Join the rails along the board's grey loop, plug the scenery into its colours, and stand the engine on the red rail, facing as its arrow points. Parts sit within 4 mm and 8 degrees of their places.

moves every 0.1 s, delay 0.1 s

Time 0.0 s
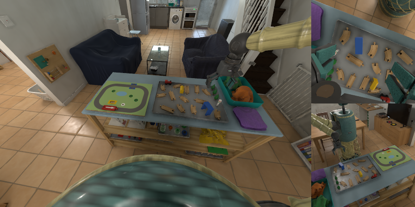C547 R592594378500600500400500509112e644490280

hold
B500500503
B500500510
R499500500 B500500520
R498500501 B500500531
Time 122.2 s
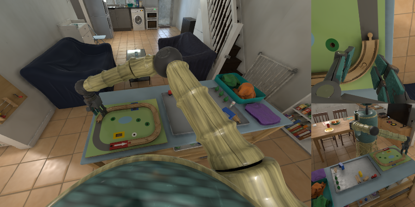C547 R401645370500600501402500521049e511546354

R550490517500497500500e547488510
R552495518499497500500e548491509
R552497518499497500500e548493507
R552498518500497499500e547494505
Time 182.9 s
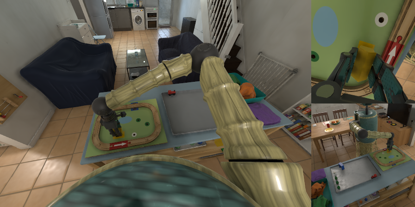C547 R438644332500600501519501402034e547544361

R500511500
R500508500
R500507499
R500507500
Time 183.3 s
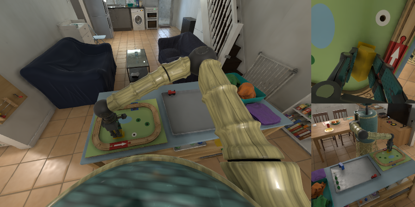C547 R438648331500600501518501402034e546547362

R500505500
hold
hold
R500501500500500500522
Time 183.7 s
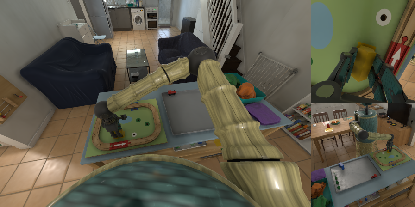C547 R438649331500600501518501402034e546548362

hold
R500501500
hold
hold
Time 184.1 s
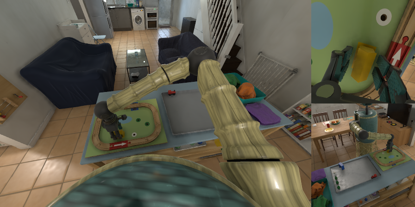C547 R438650331500600502518501402056e545548362

hold
R500488500e503494499
R501476500e507488498
R507466502e515482497
R516464506e523480496
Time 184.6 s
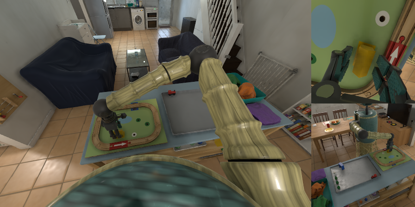C547 R438646331500600502518502402056e547545361

R531472512e539483496
R544484516e551490496
R551494519e555494494
R552498519500501500500e556497492
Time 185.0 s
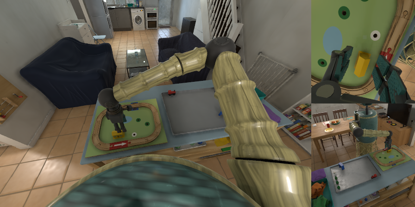C547 R451633336500600502518502402056e563539360

R551499519e556500490
R552499519e555500487
R551500519e553500485
R551499519e553500482
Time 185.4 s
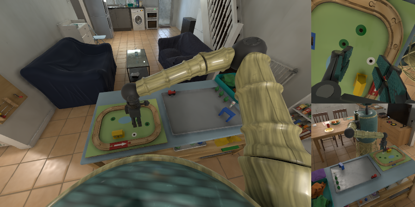C547 R473632344499600502517502402056e587538355

R551499519e551502480
R551500519e551502478
R551499519e549502476
R551499519e547503474
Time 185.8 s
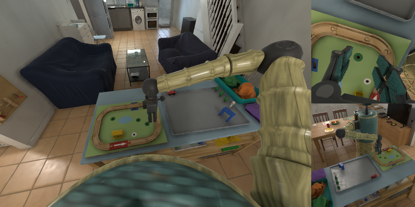C547 R495632352499600501517502402056e610539346

R551499519e544504473
R550499519e541504472
R550499519500501499500e540504471
R551499519e536506471
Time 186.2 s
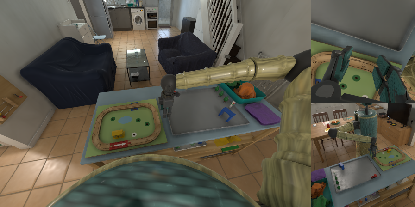C547 R514632360499600501517501402056e630541334

R552499519e534506470
R551500519e532506470
R550499519e530506470
R551499519e528506470
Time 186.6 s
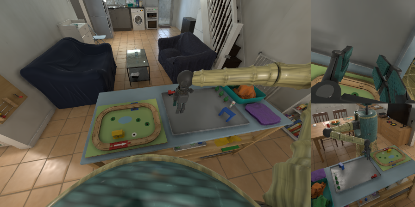C547 R539632369499600501517501401056e646544321

R551499518e524506472
R551499519e522506473
R550499519500500499500e519508476
R551499519e517507477
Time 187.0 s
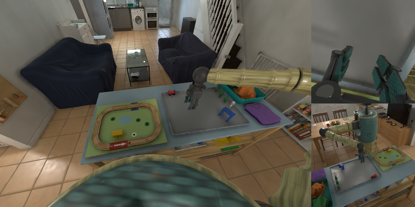C547 R561631377499600501517501401056e657546309

R551498519e515505478
R550498519500501499500e513504480
R550499519e511506483
R550499519e510505484
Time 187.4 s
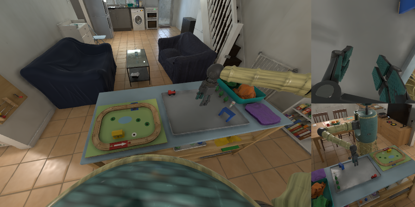C547 R583631385499600500516500401056e664549299

R551499519e509504485
R551499519e507504488
R550499518e506505490
R550499518e505505492
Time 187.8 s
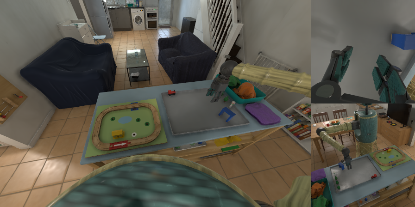C547 R606631393499600500516500401056e668551293

R550499519e503503495
R550499519e501503499
R548501519e500503501
R546503517e499504504
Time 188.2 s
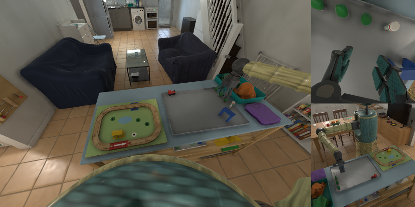C547 R628631401499600500516500401056e669553290

R539506514e499505504
R529509511e499506504
R518511508
R509511504
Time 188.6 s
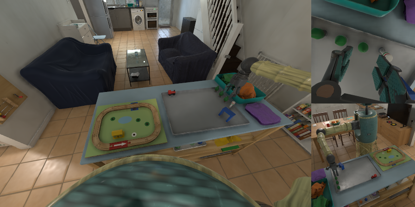C547 R645633407499600500516500401056e669555291

R502507501
hold
hold
hold
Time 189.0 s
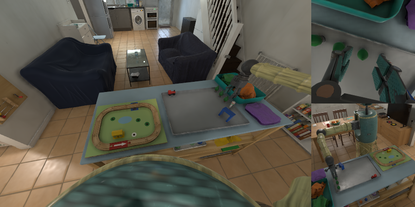C547 R648637408500600500516500401056e669556292

hold
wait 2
R498499500
hold
hold
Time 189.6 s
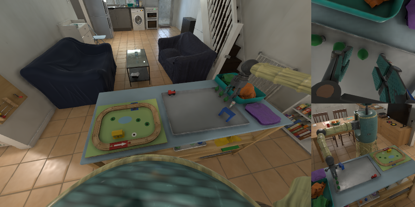C547 R648636409500600500516500401056e669556292

hold
R499508499499501500485
R499518499
R499523500
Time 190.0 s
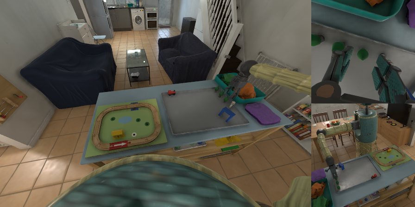C547 R647639408500600499515499401048e669557293

R500521500
R500520499
R499519500e500509501
R499514500
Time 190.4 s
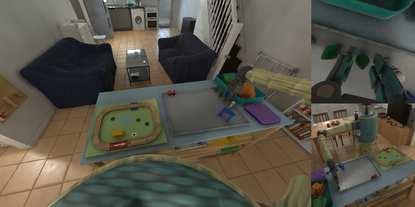C547 R647647408500600499515499401041e668559294

R499508499
R499502500
R499500500
hold
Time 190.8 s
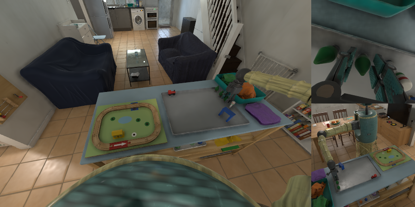C547 R647652408500600499515499401041e668561295

hold
R500499500500500500460
hold
hold
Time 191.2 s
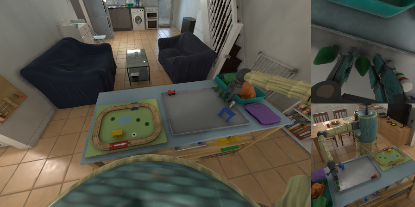C547 R647652408500600499515499401031e668561295

hold
hold
hold
R499487499
R496476499
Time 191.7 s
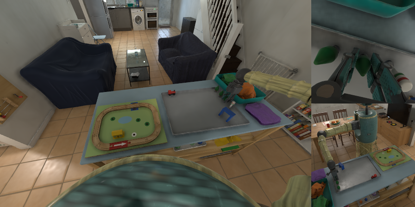C547 R647652408500600499515499401029e668561295

R480473496
R463478492e500491498
R452485491e499496501
R448492490
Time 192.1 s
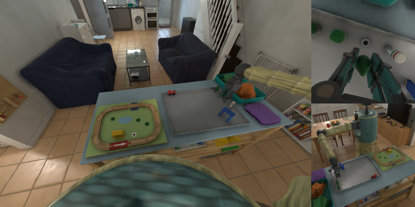C547 R637641406500600500515500401029e668557293

R445498489
R444498489e493496512
R444499489e492496513
R444500489e490496516
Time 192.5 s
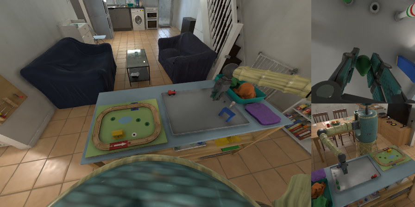C547 R614640402501600500515499401029e666555297

R445500490e489495517
R445499490e488495518
R445499489e486495520
R445499489e485495521
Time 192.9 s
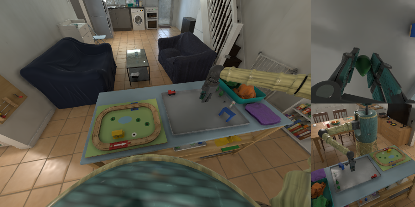C547 R590640397501600500515500401029e662553304

R445499489e483496523
R445500489e481495524
R445500489500500501500e479496525
R445499489e476494526
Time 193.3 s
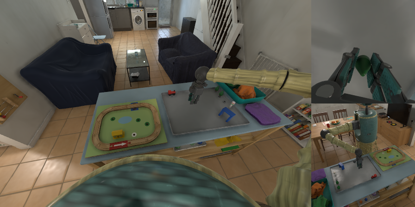C547 R569640393501600500515500401029e654551314

R445499490e474495527
R445499490e472497528
R445499489e470496528
R446499489e469496527
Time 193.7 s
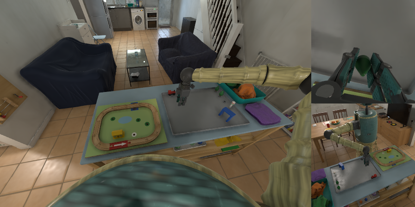C547 R543640388500600500515500401029e643548326

R446499489e466497527
R445499489e464497527
R445500489e463498526
R445500489e461498525
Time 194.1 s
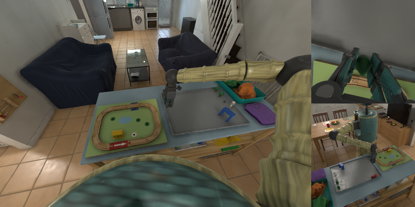C547 R519640383500600500515500401029e628547338

R445500489e459498524
R445499489500500501500e458497522
R446499489e456500521
R446499489e456500519
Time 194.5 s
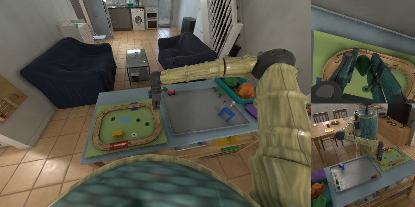C547 R496639379500600500515500401029e609545349

R446499489e452501518
R445500489e452501516
R445500489e452501514
R445500489e451502512
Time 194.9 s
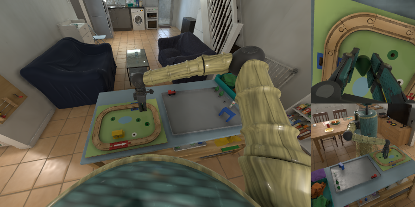C547 R473639374500600500515500401029e589546356

R446499489e451503510
R446499489e450504508
R446499489e450504506
R446500489e450503503
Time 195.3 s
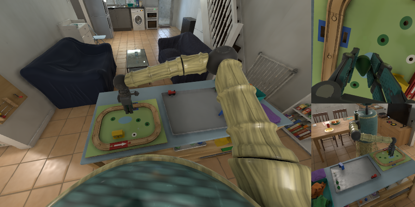C547 R449639369500600500515500401029e567547361

R448501489e452504501
R450503490e454508500
R458507492
R468511494
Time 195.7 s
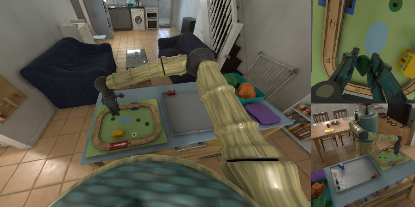C547 R427640365500600500515500401029e545549362

R480512496
R490511498
R497507499500500501500e499508501
hold
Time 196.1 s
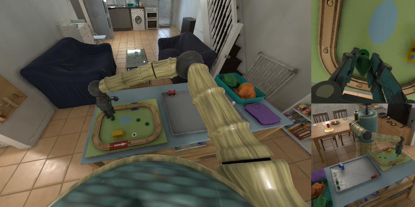C547 R419645364500600500515500401029e535552361

hold
hold
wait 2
R500500500
R500500500
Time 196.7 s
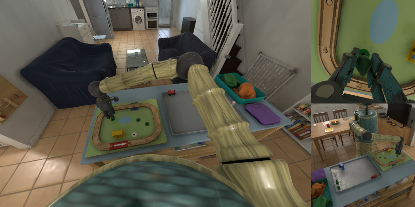C547 R419645364499600500515500401029e535553361

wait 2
R501506500
R501511499
R500511499
R500508500
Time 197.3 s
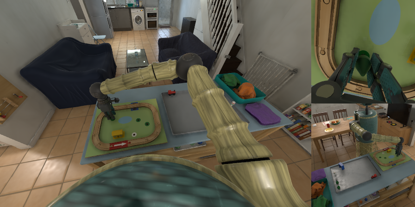C547 R419648363499600500515500401029e535554361

R500508500
R500508500
R500505500e501506501
hold
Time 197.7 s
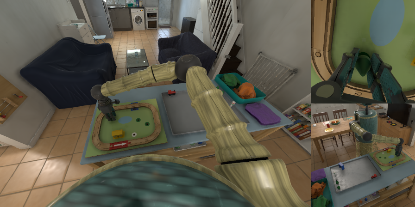C547 R419651363499600500515500401029e534556362

hold
hold
R500502500500500500512
hold
hold
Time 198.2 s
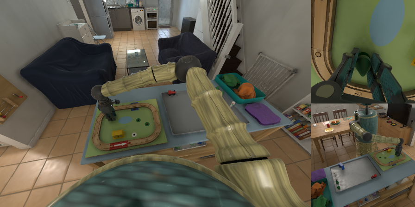C547 R419652363499600500515500401029e534557362

hold
hold
R500499500
hold
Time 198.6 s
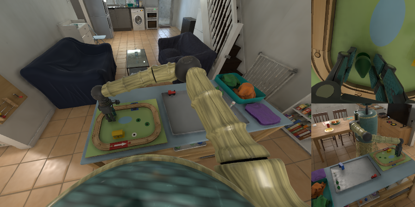C547 R419652363499600500515500401041e534557362

hold
hold
hold
hold
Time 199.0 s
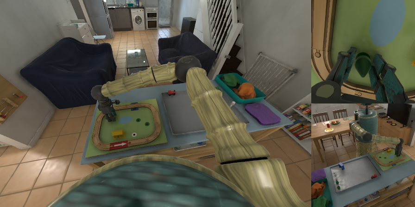C547 R419652363499600500515500401041e534557362

hold
hold
hold
R500488500500500500515
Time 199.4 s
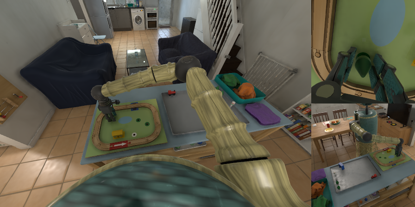C547 R419652363499600500515500401041e534557362

R500475500
R501462500e506480498
R505457499500501500500e510479498
R521462500500504500500e523476498
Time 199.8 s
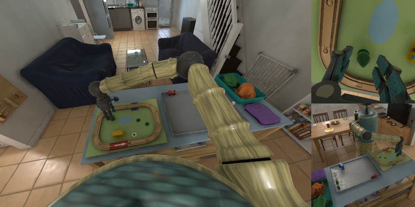C547 R420643364499600500515500401056e536551361

R539474500500507499500e539479499
R551485501500508500500e549484499
R555493501500509500500e552488498
R555498501499510499500e553492497
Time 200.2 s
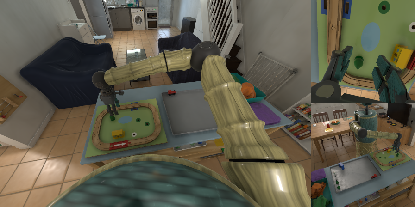C547 R434630364499600501507501400056e551542361

R556500501499510499500e552494495
R556500501499509499500e552494492
R556500500499509499500e552495490
R556499500500509499500e554494487
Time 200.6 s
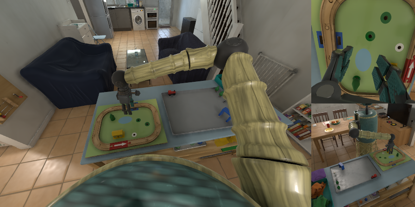C547 R457629364499600501493501400056e573539358

R555499501500510500500e551496485
R555500501499510500500e553496482
R556500501499509499500e552496480
R556499501499509499500e550498478
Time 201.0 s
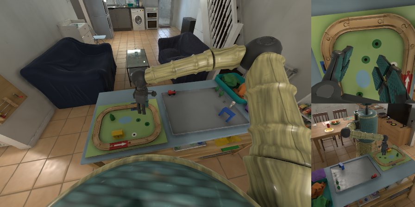C547 R481629364499600501478500402056e596537352

R555499501500509499500e549499476
R555500501500510499500e550499473
R555499500500509499500e547501471
R554498500499509499500e546502469
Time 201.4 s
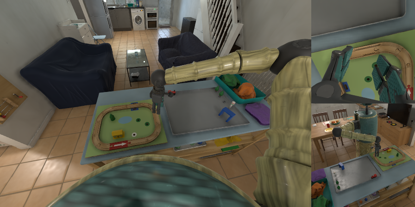C547 R505629365499600501465500406056e618536341

R554499501499509499500e546503467
R555499501500510499500e544504465
R555499501500510499500e542504463
R555499500500509499500e540505461
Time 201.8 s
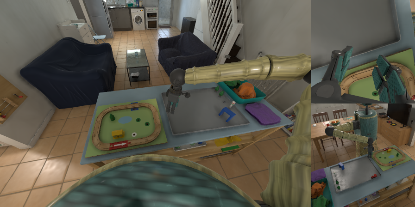C547 R529628365499600500452500412056e638538326

R555498501500509499500e538507460
R554499501500509500500e534508460
R554499501500509500500e532509459
R555499500500509499500e529509459
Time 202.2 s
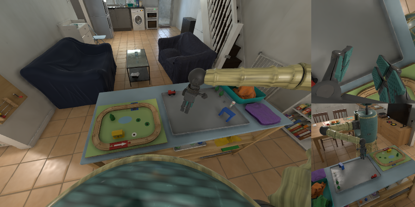C547 R552628365499600500441500419056e655541309

R555498500499509499500e527510459
R554498501499509499500e525512460
R554499501500510499500e522514461
R554499501500510499500
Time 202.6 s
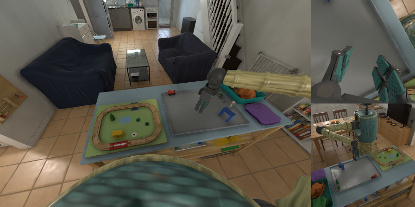C547 R576627365499600500430499428056e668546291

R554498501500509499500
R554498501500509499500
R554499501500509499500e514515465
R552501501500509499500
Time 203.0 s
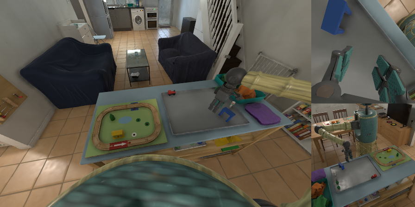C547 R600627365499600500421499439056e676551274

R550503501500508499500
R542506501500507499500
R531509500500506499500
R519512501
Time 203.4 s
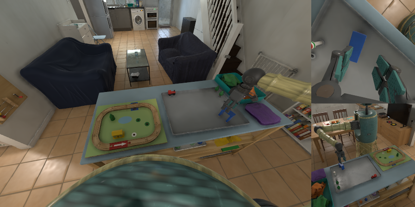C547 R621628366499600500414499449056e680557262

R509511501
R503507500
R500502499500501500500
hold
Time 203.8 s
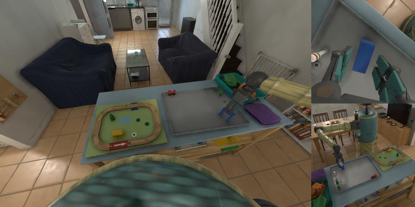C547 R627633366500600500413500451056e680558259

hold
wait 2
R498499500
hold
hold
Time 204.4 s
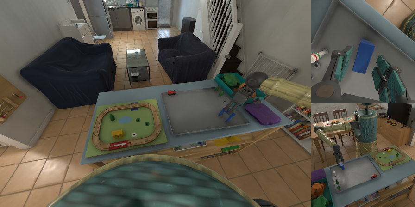C547 R627633366500600500412500452056e680558259

hold
R499505500
R499511501499499500500
R499517501
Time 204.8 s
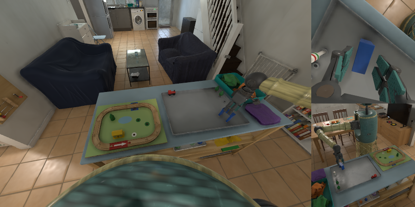C547 R626634366500600499412500452056e680558260

R499520501
R499515500
R500508500e501505499
hold
